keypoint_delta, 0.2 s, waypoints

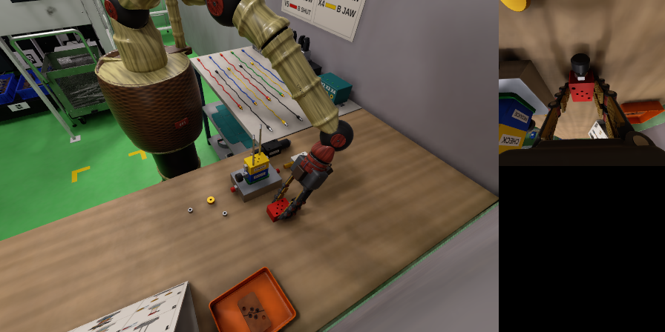R 103 620 382, -44 87 -24, 46 -1 -89, 45. Base. Camera 650, 0 74 67, 100 0 0

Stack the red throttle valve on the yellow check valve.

R500477500506499490495499510
